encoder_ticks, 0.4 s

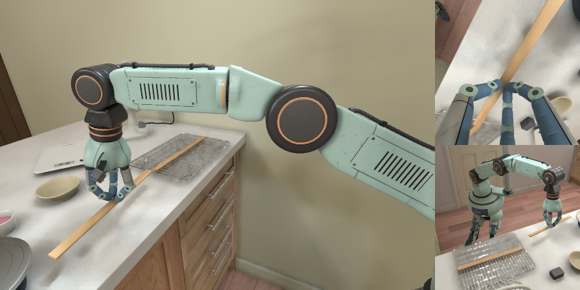R joints -56 50 32 -10 82 8, 408 566 67, 11 12 -99, 67 72 17, 5, tips 0 -18 146, 6 3 146, -6 3 146. Torso joints 161. Camera -99 526 387, 83 -38 -41, -42 -91 -2
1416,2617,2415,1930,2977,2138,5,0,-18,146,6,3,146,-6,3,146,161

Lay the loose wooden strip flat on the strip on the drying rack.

1495,2514,2550,1943,2902,2103,0,0,-8,141,-7,-4,138,7,-4,138,161
